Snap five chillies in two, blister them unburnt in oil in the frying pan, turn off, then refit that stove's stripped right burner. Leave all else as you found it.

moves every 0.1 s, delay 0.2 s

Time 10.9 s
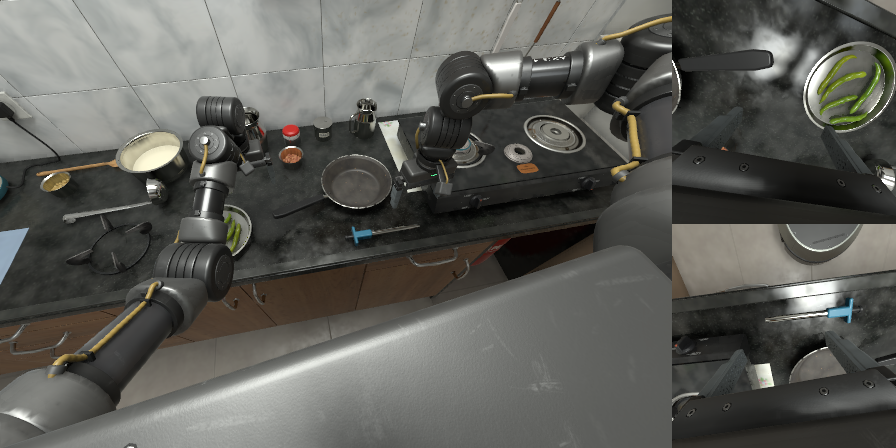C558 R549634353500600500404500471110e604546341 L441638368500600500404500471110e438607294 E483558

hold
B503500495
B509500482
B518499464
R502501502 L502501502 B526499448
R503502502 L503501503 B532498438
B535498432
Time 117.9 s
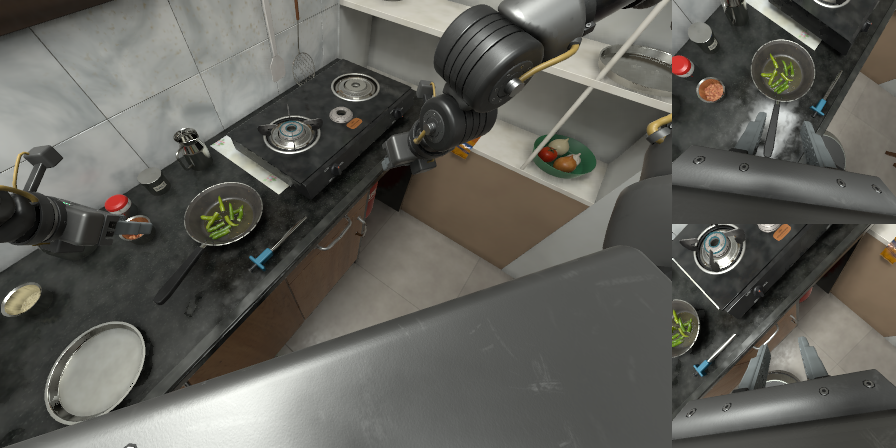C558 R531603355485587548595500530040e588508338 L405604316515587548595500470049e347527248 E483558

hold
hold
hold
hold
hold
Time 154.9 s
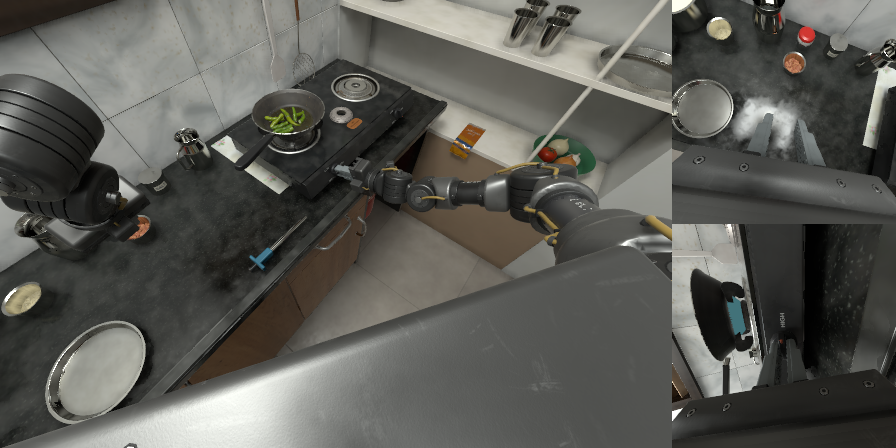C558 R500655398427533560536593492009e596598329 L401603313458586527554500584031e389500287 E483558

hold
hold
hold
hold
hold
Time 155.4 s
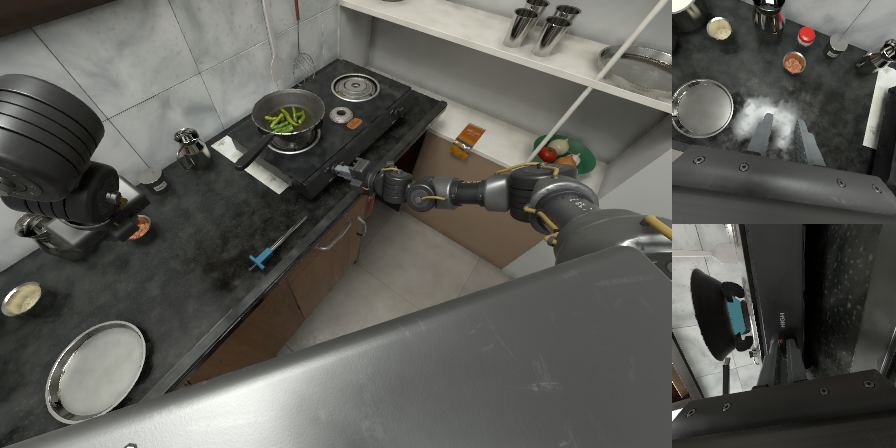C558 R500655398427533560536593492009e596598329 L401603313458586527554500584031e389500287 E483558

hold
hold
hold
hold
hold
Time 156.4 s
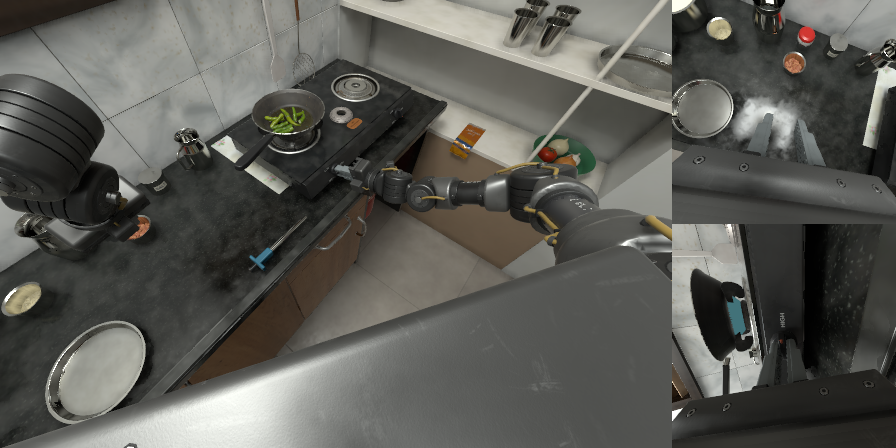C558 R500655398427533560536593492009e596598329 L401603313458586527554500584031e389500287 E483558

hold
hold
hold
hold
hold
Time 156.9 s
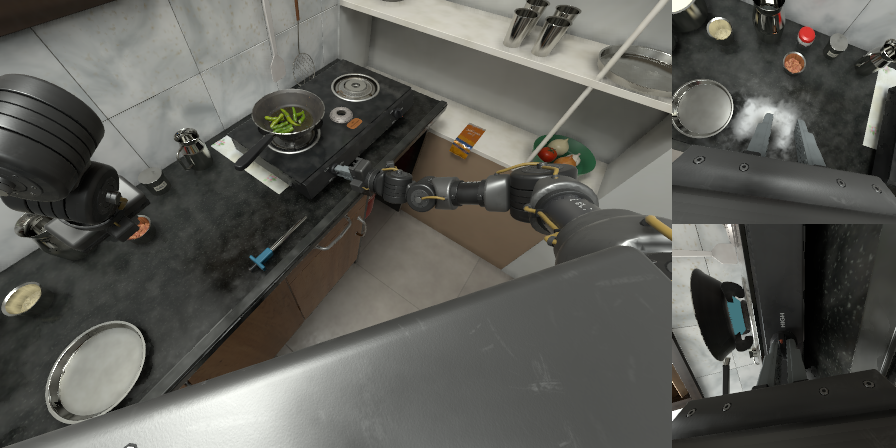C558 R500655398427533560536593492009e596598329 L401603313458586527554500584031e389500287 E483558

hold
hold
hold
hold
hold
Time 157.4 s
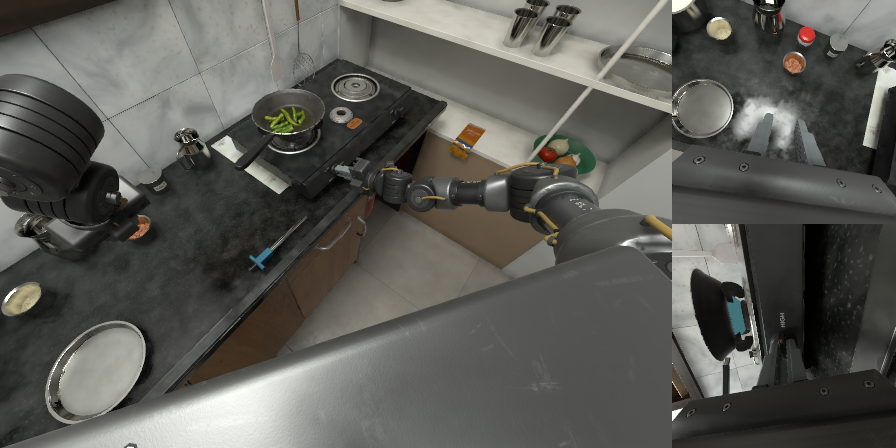C558 R500655398427533560536593492009e596598329 L401603313458586527554500584031e389500287 E483558

hold
hold
hold
hold
hold
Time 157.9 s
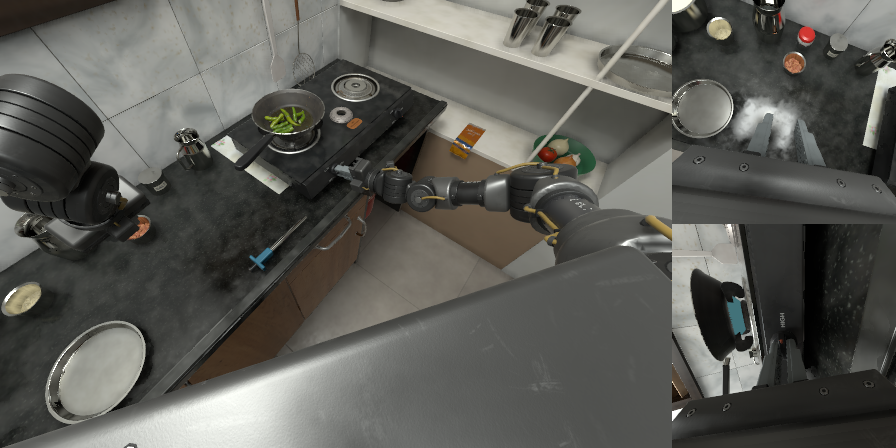C558 R500655398427533560536593492009e596598329 L401603313458586527554500584031e389500287 E483558

hold
hold
hold
hold
hold
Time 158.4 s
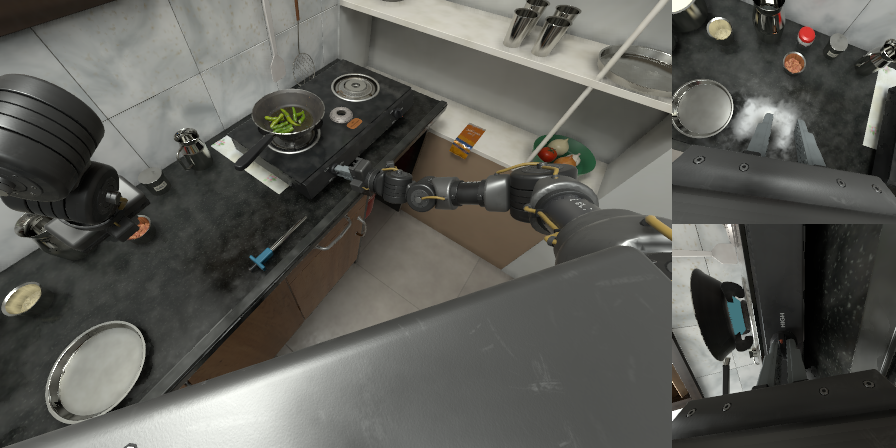C558 R500655398427533560536593492009e596598329 L401603313458586527554500584031e389500287 E483558

hold
hold
hold
hold
hold
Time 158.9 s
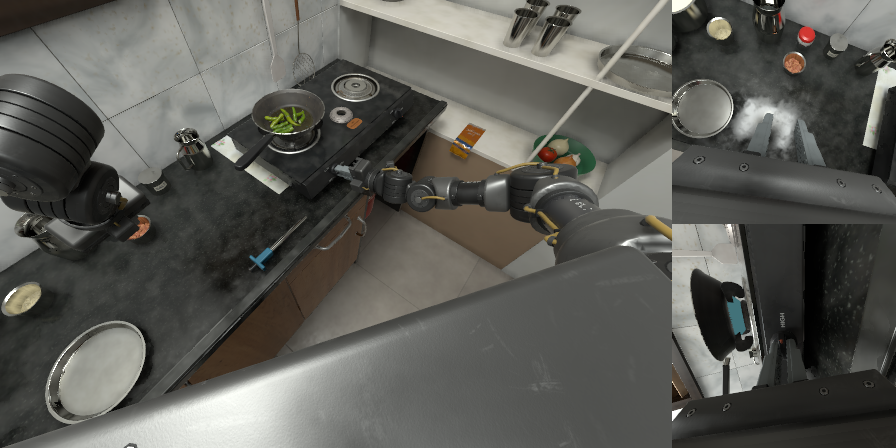C558 R500655398427533560536593492009e596598329 L401603313458586527554500584031e389500287 E483558

hold
hold
hold
hold
hold
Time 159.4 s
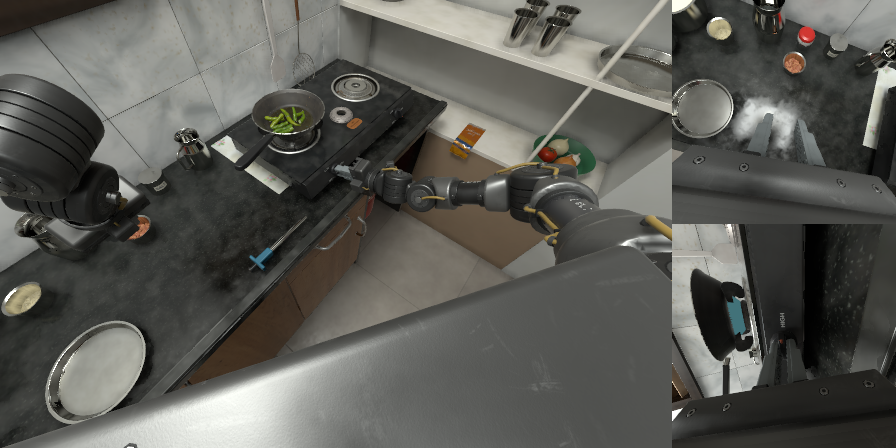C558 R500655398427533560536593492009e596598329 L401603313458586527554500584031e389500287 E483558

hold
hold
hold
hold
hold
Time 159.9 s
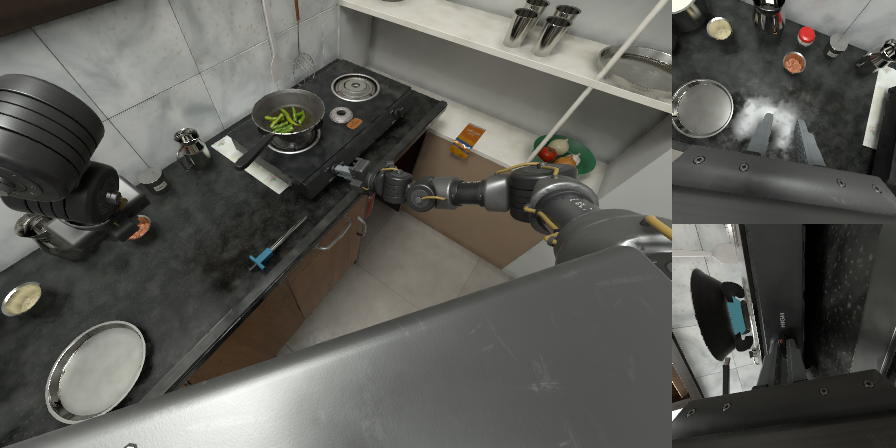C558 R500655398427533560536593492009e596598329 L401603313458586527554500584031e389500287 E483558

hold
hold
hold
hold
hold
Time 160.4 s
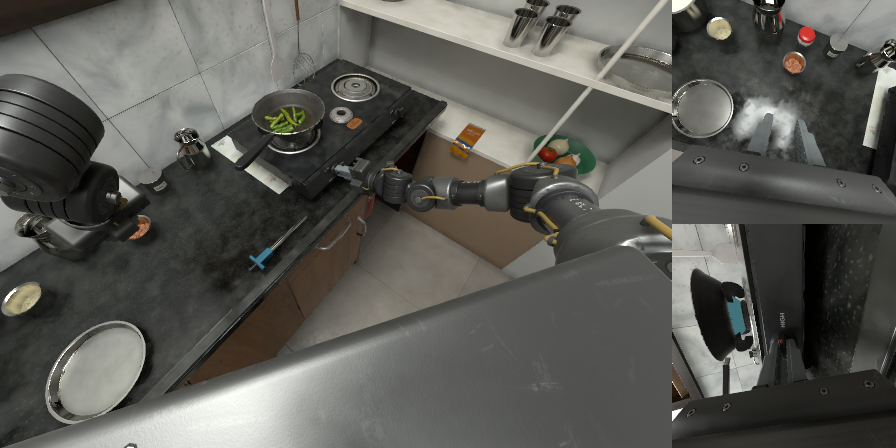C558 R500655398427533560536593492009e596598329 L401603313458586527554500584031e389500287 E483558

hold
hold
hold
hold
hold
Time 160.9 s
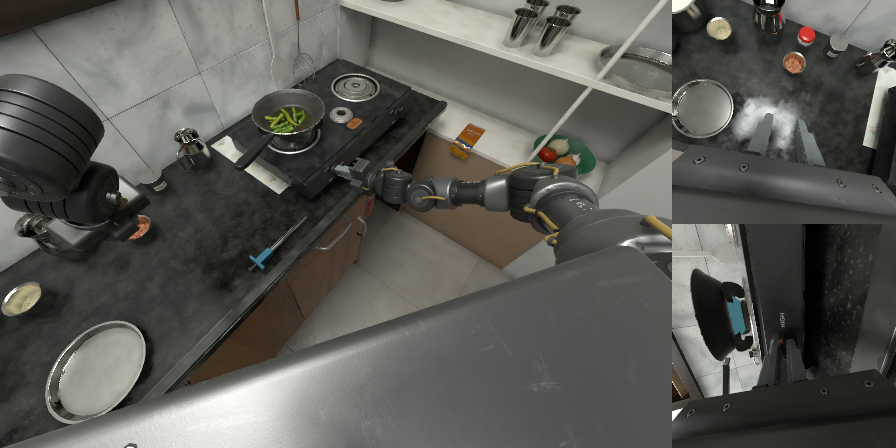C558 R500655398427533560536593492009e596598329 L401603313458586527554500584031e389500287 E483558

hold
hold
hold
hold
hold
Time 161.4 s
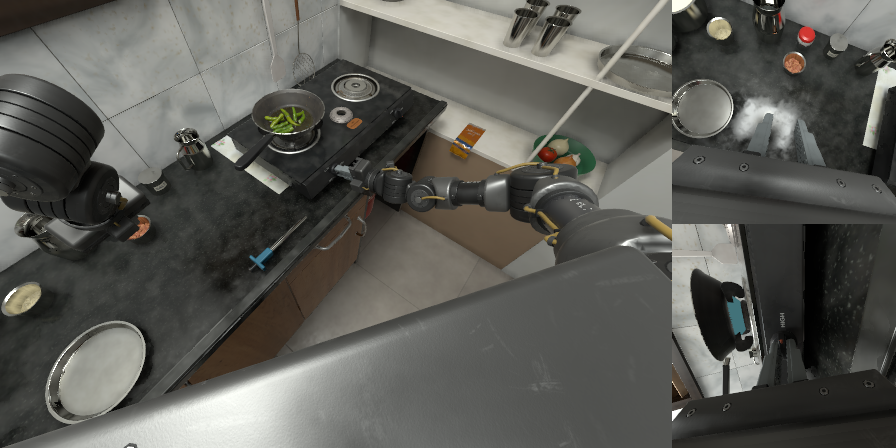C558 R500655398427533560536593492009e596598329 L401603313458586527554500584031e389500287 E483558

hold
hold
hold
hold
hold
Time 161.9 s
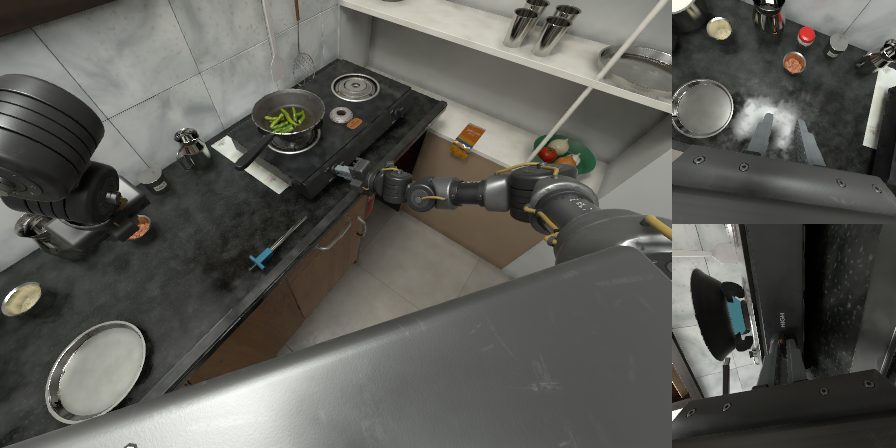C558 R500655398427533560536593492009e596598329 L401603313458586527554500584031e389500287 E483558

hold
hold
hold
hold
hold
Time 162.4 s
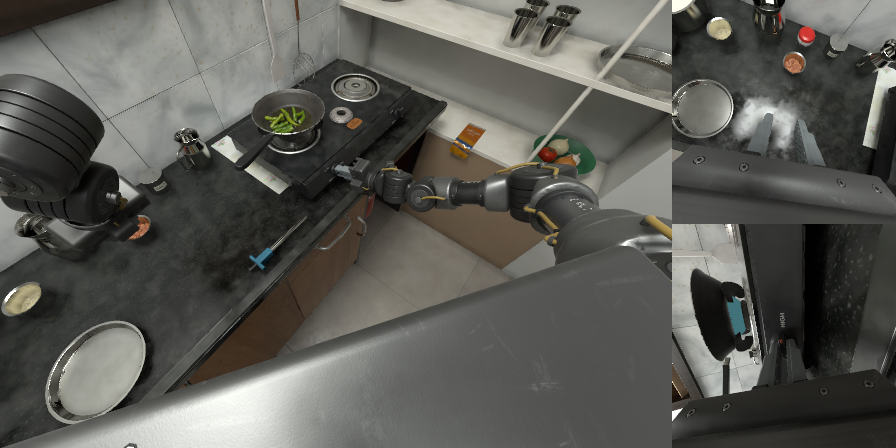C558 R500655398427533560536593492009e596598329 L401603313458586527554500584031e389500287 E483558

hold
hold
hold
hold
hold
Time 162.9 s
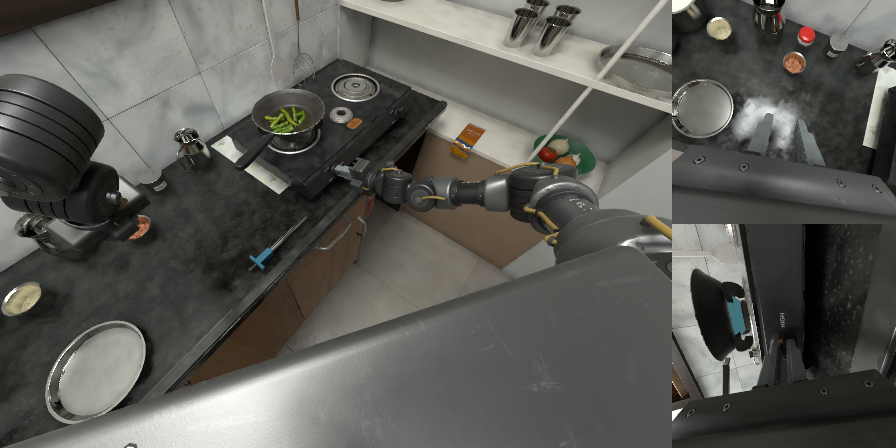C558 R500655398427533560536593492009e596598329 L401603313458586527554500584031e389500287 E483558

hold
hold
hold
hold
hold
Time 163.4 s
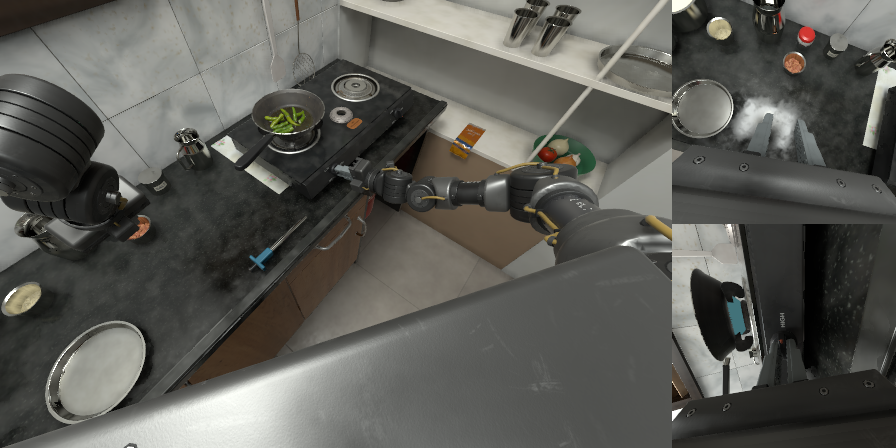C558 R500655398427533560536593492009e596598329 L401603313458586527554500584031e389500287 E483558

hold
hold
hold
hold
hold
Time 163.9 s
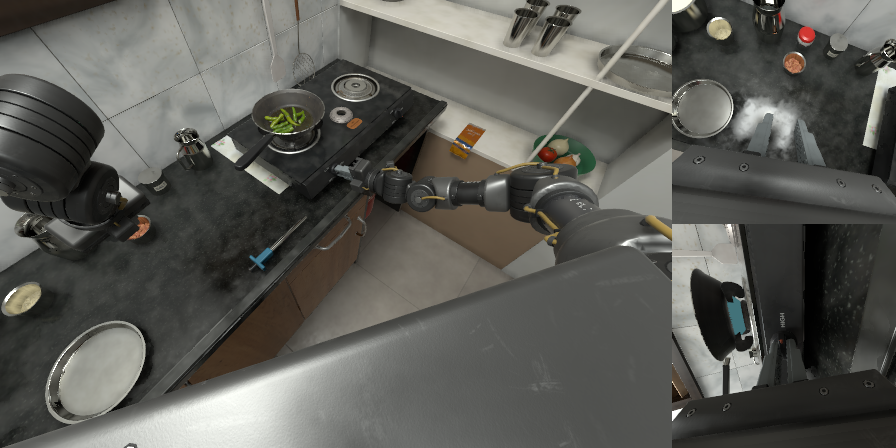C558 R500655398427533560536593492009e596598329 L401603313458586527554500584031e389500287 E483558

hold
hold
hold
hold
hold
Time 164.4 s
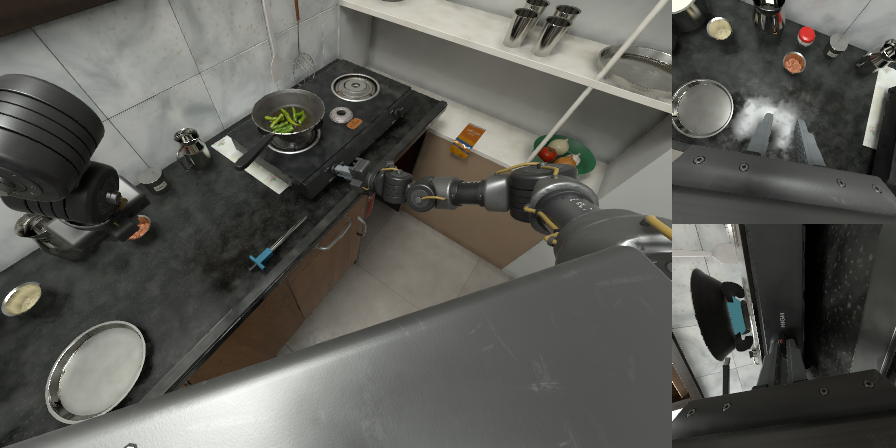C558 R500655398427533560536593492009e596598329 L401603313458586527554500584031e389500287 E483558

hold
hold
hold
hold
hold
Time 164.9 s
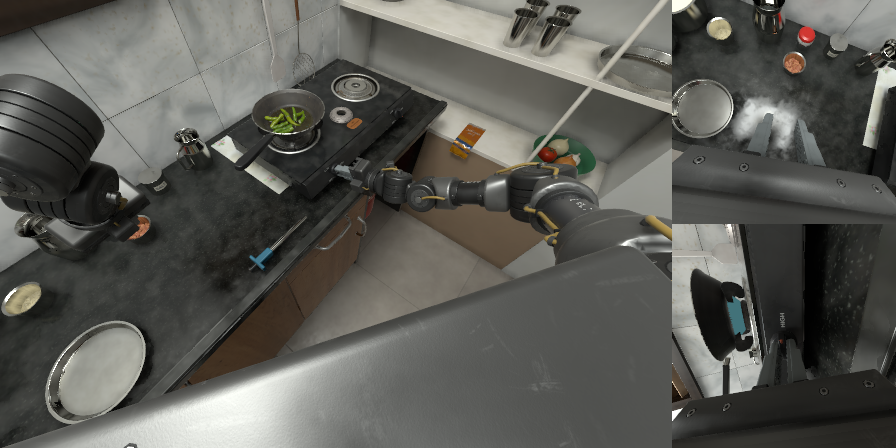C558 R500655398427533560536593492009e596598329 L401603313458586527554500584031e389500287 E483558

hold
hold
hold
hold
hold
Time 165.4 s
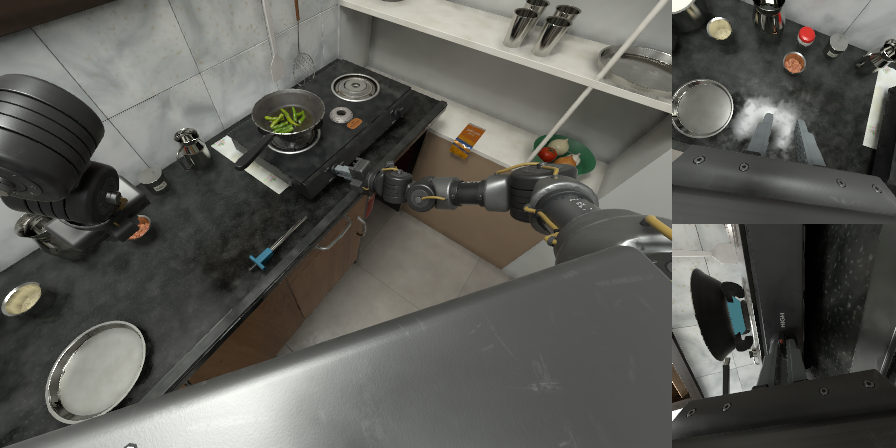C558 R500655398427533560536593492009e596598329 L401603313458586527554500584031e389500287 E483558

hold
hold
hold
hold
hold
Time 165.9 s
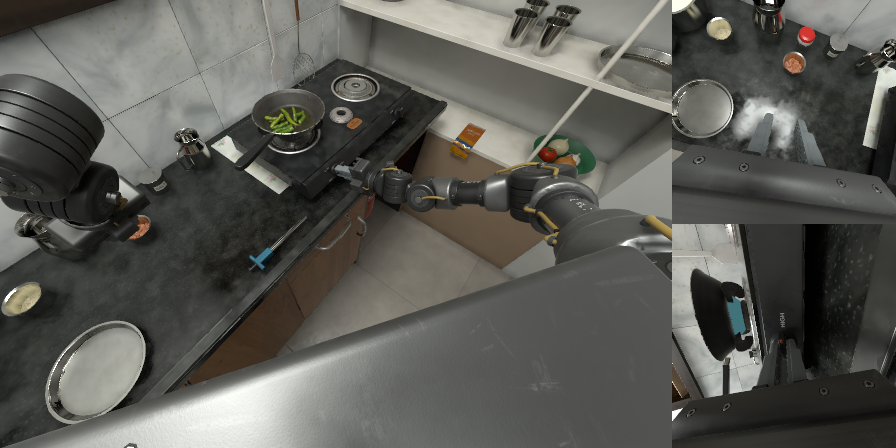C558 R500655398427533560536593492009e596598329 L401603313458586527554500584031e389500287 E483558

hold
hold
hold
hold
hold
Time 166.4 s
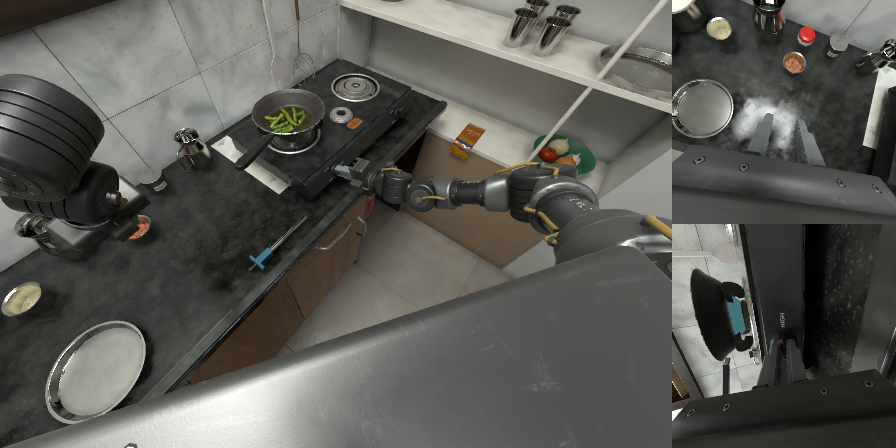C558 R500655398427533560536593492009e596598329 L401603313458586527554500584031e389500287 E483558

hold
hold
hold
hold
hold
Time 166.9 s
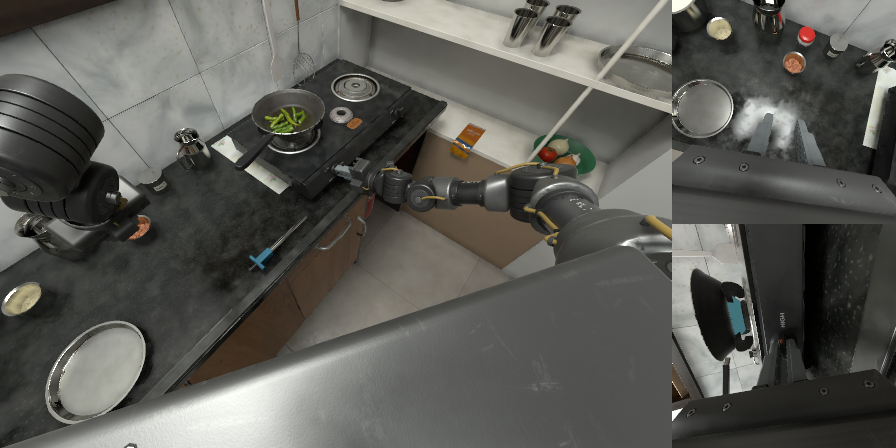C558 R500655398427533560536593492009e596598329 L401603313458586527554500584031e389500287 E483558

hold
hold
hold
hold
hold
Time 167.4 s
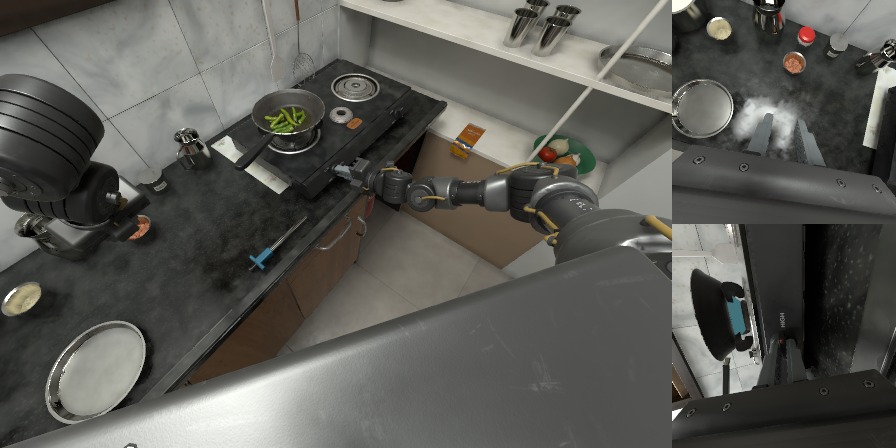C558 R500655398427533560536593492009e596598329 L401603313458586527554500584031e389500287 E483558

hold
hold
hold
hold
hold
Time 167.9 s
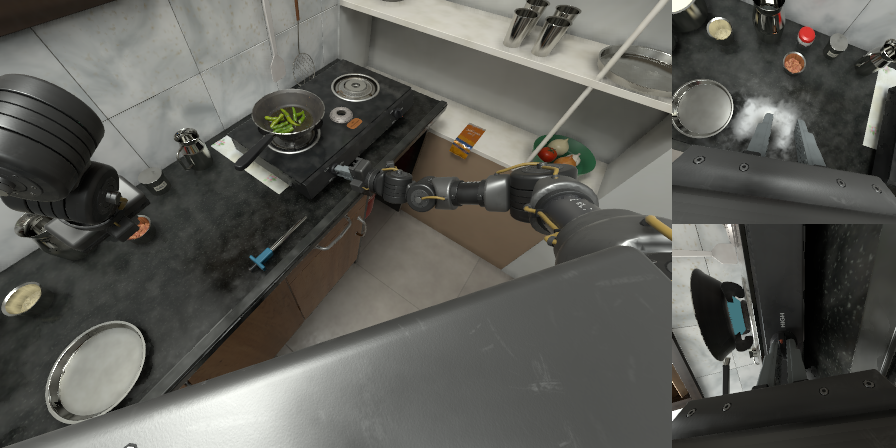C558 R500655398427533560536593492009e596598329 L401603313458586527554500584031e389500287 E483558

hold
hold
hold
hold
hold
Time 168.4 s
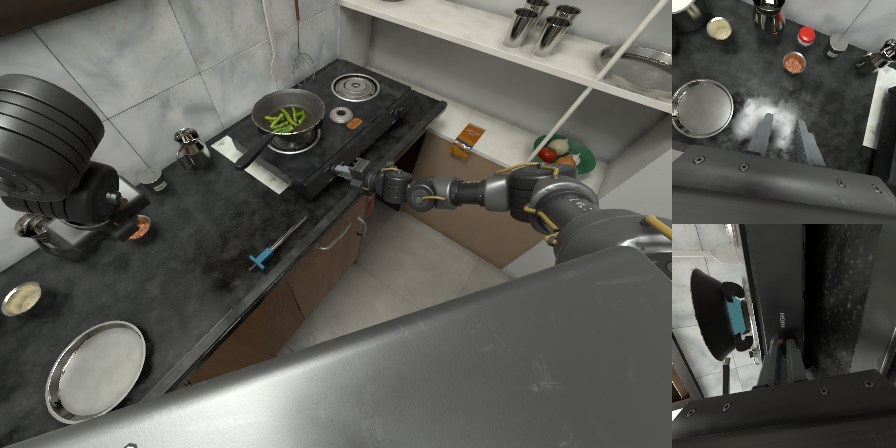C558 R500655398427533560536593492009e596598329 L401603313458586527554500584031e389500287 E483558

hold
hold
hold
hold
hold
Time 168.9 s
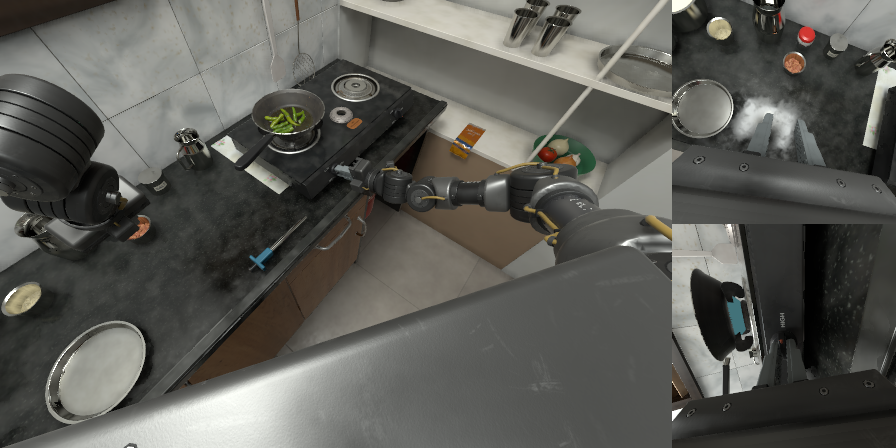C558 R500655398427533560536593492009e596598329 L401603313458586527554500584031e389500287 E483558

hold
hold
hold
hold
hold
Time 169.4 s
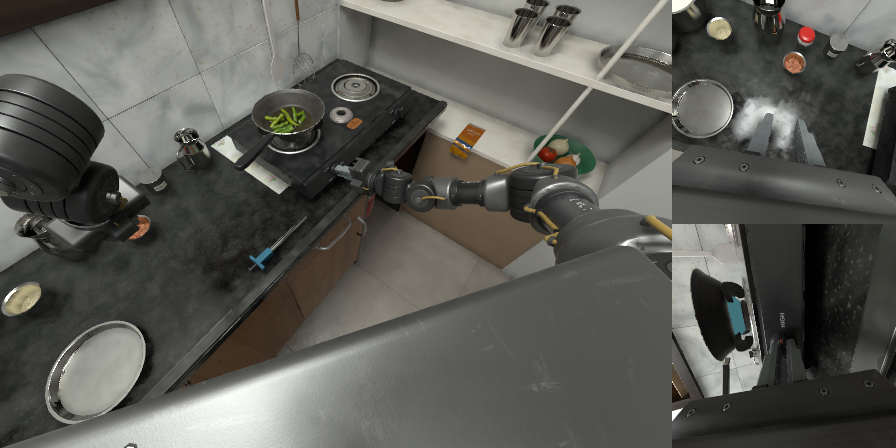C558 R500655398427533560536593492009e596598329 L401603313458586527554500584031e389500287 E483558

hold
hold
hold
hold
hold
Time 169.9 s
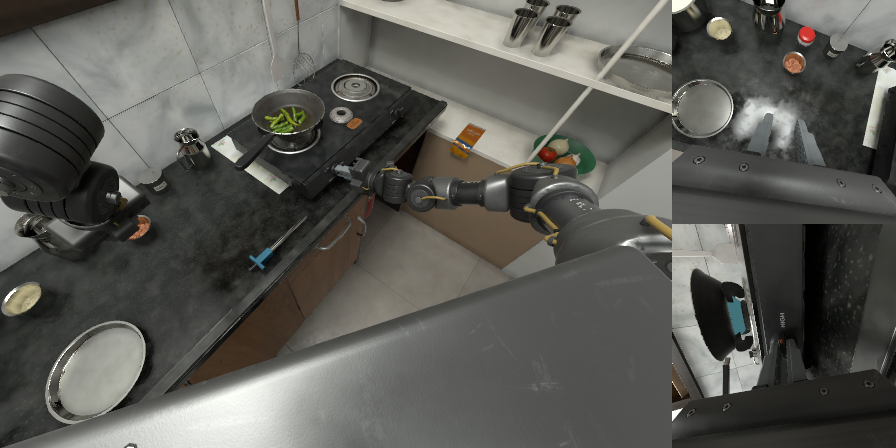C558 R500655398427533560536593492009e596598329 L401603313458586527554500584031e389500287 E483558

hold
hold
hold
hold
hold
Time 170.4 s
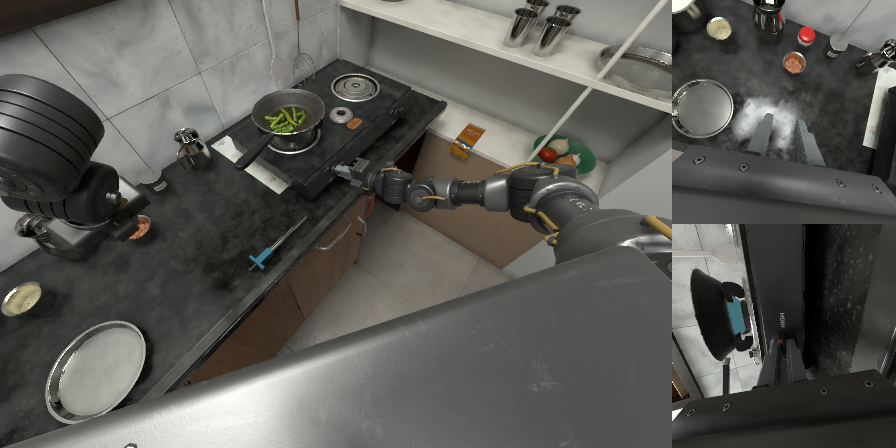C558 R500655398427533560536593492009e596598329 L401603313458586527554500584031e389500287 E483558

hold
hold
hold
hold
hold
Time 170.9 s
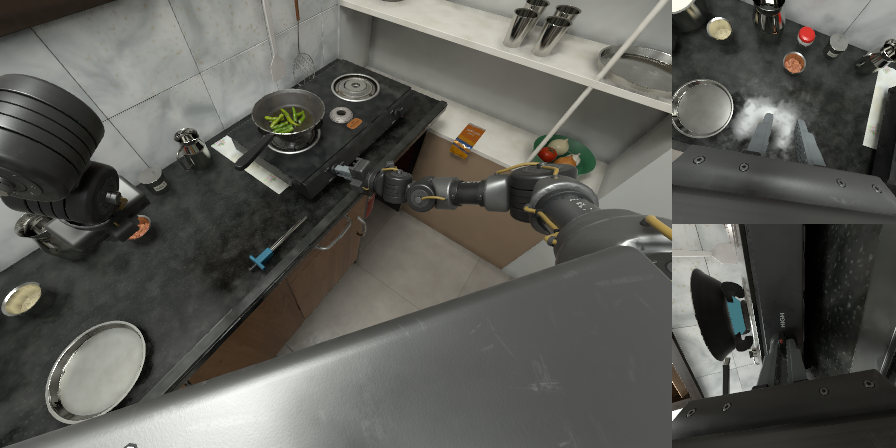C558 R500655398427533560536593492009e596598329 L401603313458586527554500584031e389500287 E483558

hold
hold
hold
hold
hold
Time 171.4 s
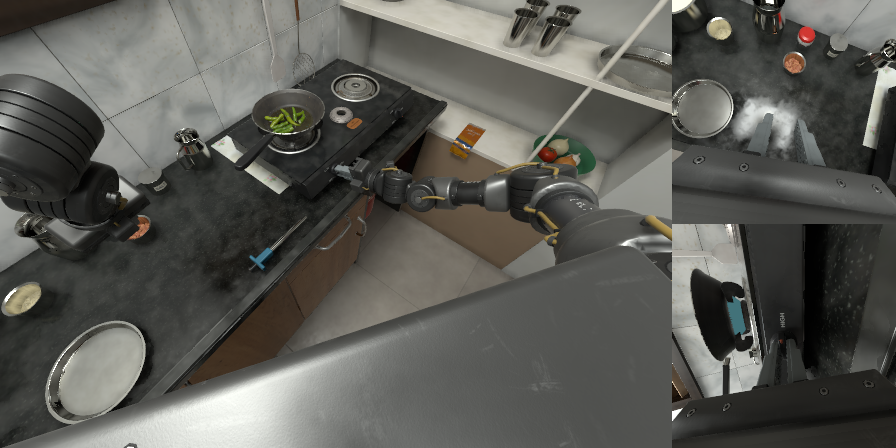C558 R500655398427533560536593492009e596598329 L401603313458586527554500584031e389500287 E483558

hold
hold
hold
hold
hold
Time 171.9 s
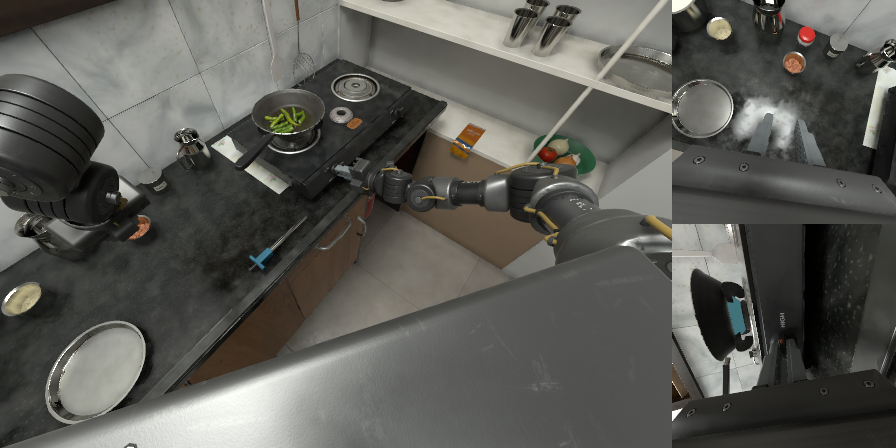C558 R500655398427533560536593492009e596598329 L401603313458586527554500584031e389500287 E483558

hold
hold
hold
hold
hold
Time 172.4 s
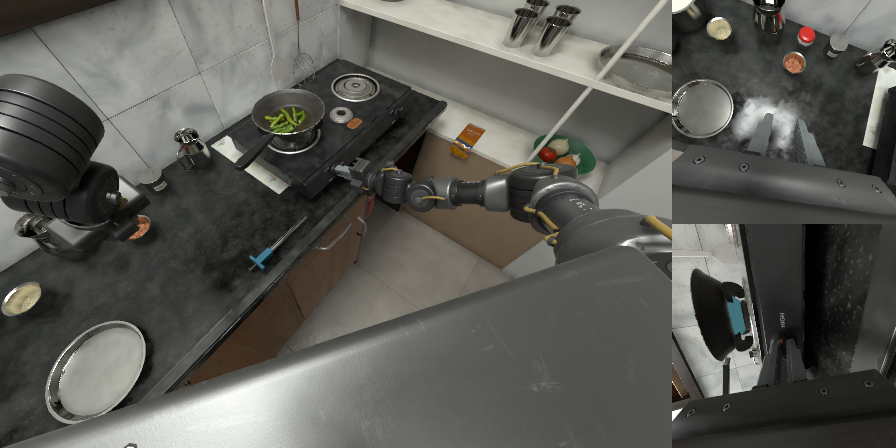C558 R500655398427533560536593492009e596598329 L401603313458586527554500584031e389500287 E483558

hold
hold
hold
hold
hold
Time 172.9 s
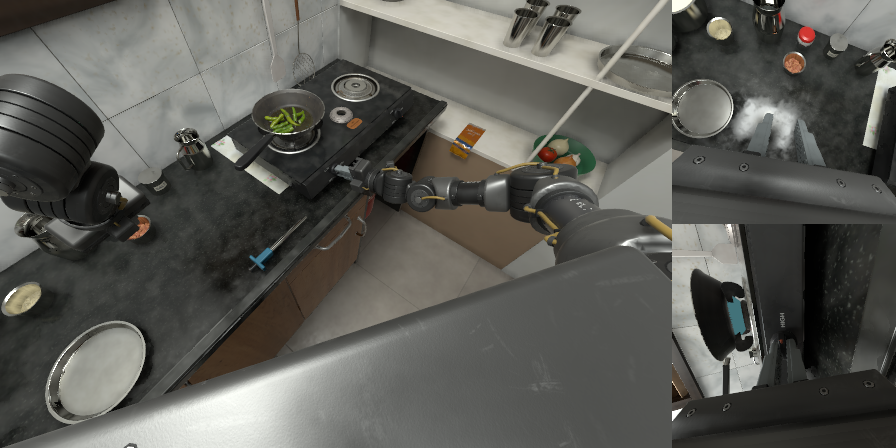C558 R500655398427533560536593492009e596598329 L401603313458586527554500584031e389500287 E483558

hold
hold
hold
hold
hold
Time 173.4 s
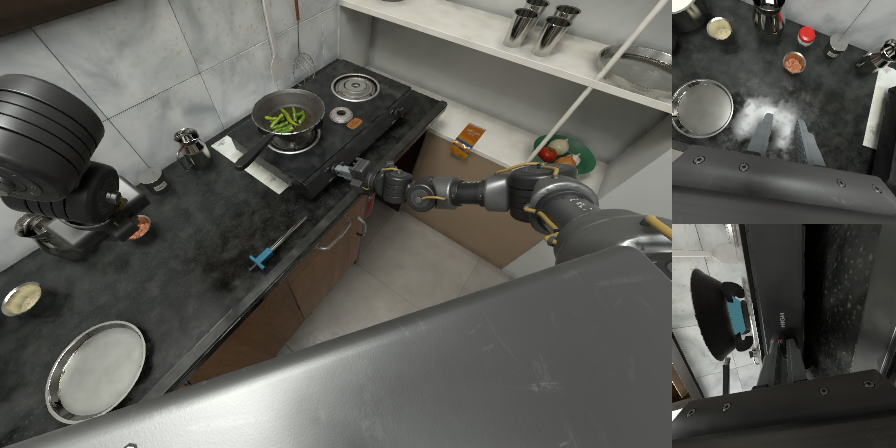C558 R500655398427533560536593492009e596598329 L401603313458586527554500584031e389500287 E483558

hold
hold
hold
hold
hold
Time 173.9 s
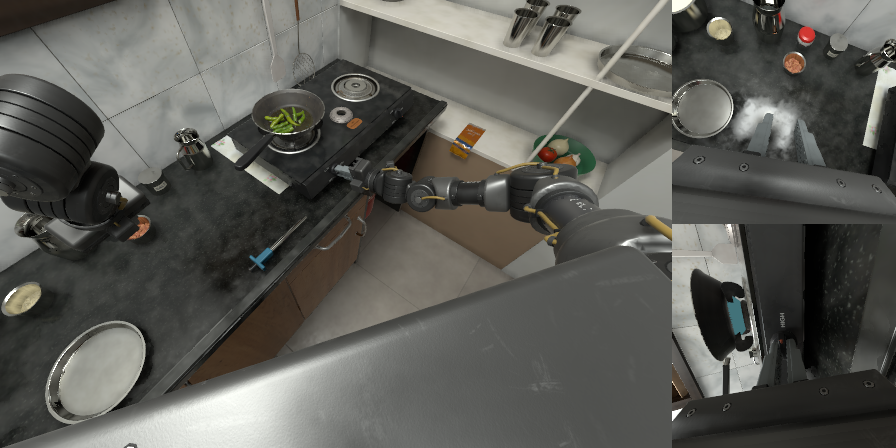C558 R500655398427533560536593492009e596598329 L401603313458586527554500584031e389500287 E483558

hold
hold
hold
hold
hold
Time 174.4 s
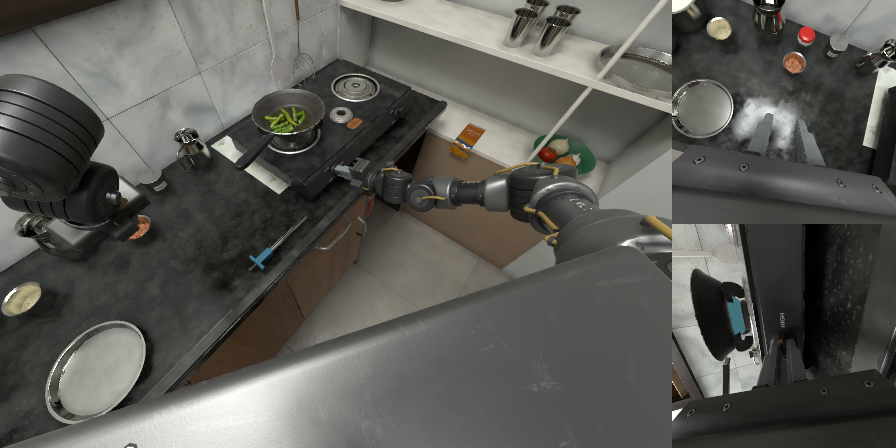C558 R500655398427533560536593492009e596598329 L401603313458586527554500584031e389500287 E483558

hold
hold
hold
hold
hold
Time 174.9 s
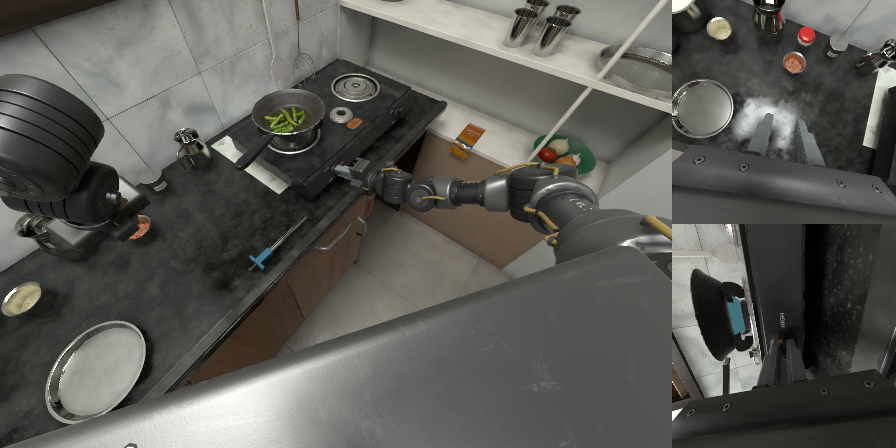C558 R500655398427533560536593492009e596598329 L401603313458586527554500584031e389500287 E483558

hold
hold
hold
hold
hold
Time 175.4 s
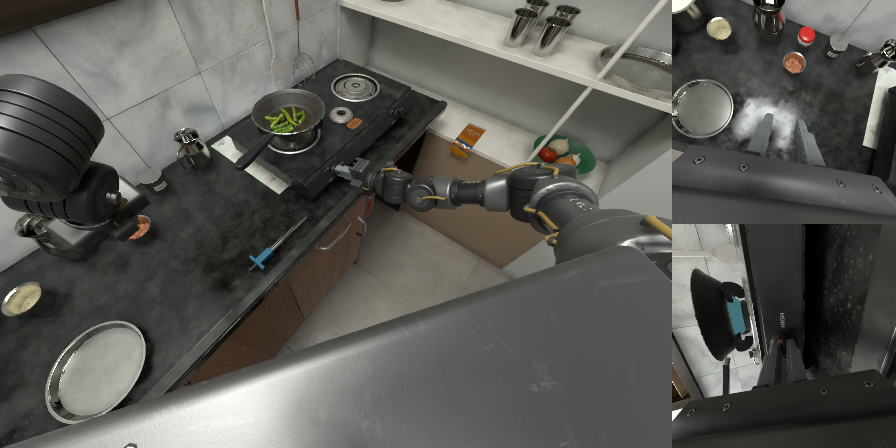C558 R500655398427533560536593492009e596598329 L401603313458586527554500584031e389500287 E483558

hold
hold
hold
hold
hold
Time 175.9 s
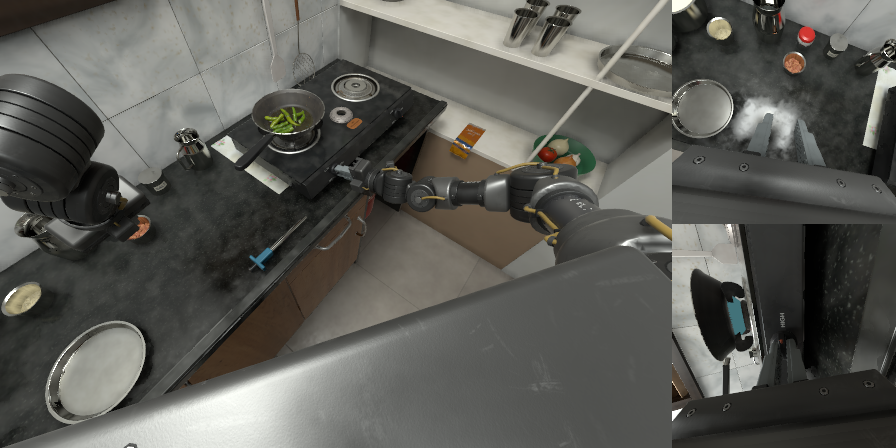C558 R500655398427533560536593492009e596598329 L401603313458586527554500584031e389500287 E483558

hold
hold
hold
hold
hold
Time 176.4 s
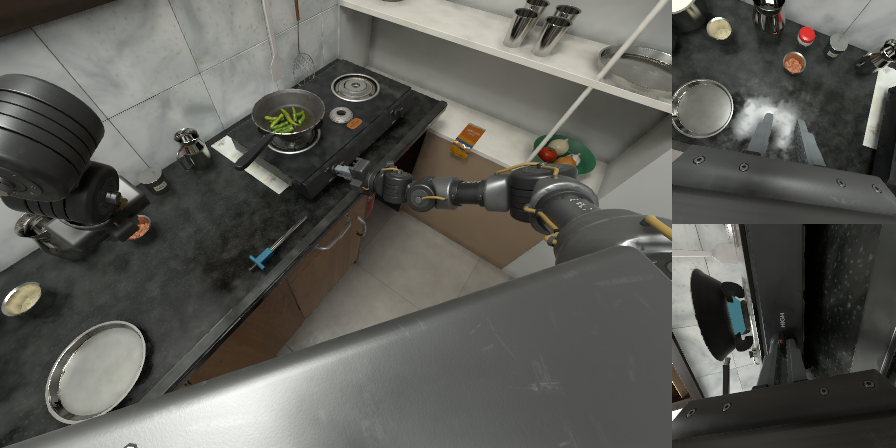C558 R500655398427533560536593492009e596598329 L401603313458586527554500584031e389500287 E483558

hold
hold
hold
hold
hold
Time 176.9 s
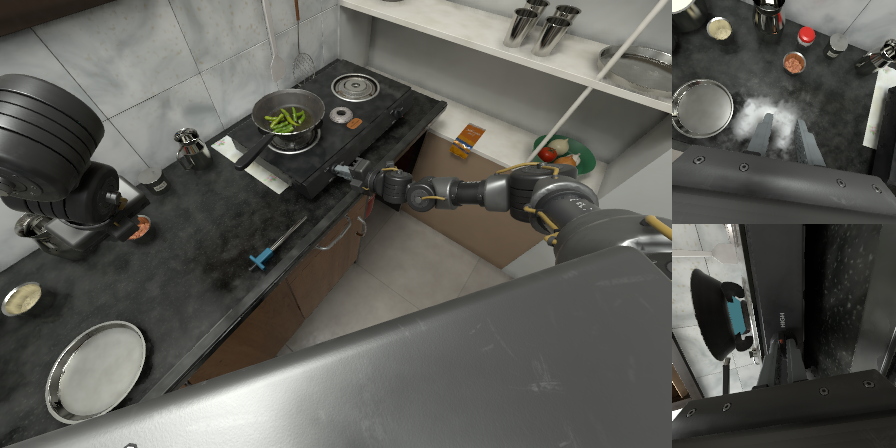C558 R500655398427533560536593492009e596598329 L401603313458586527554500584031e389500287 E483558

hold
hold
hold
hold
hold
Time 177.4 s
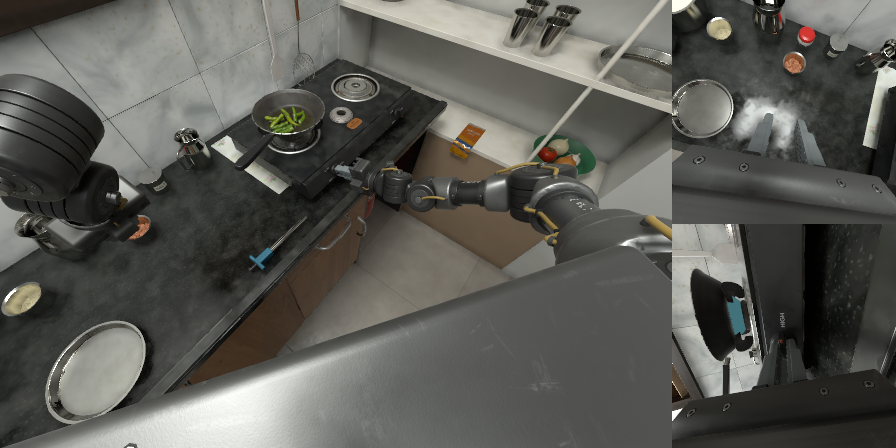C558 R500655398427533560536593492009e596598329 L401603313458586527554500584031e389500287 E483558

hold
hold
hold
hold
hold
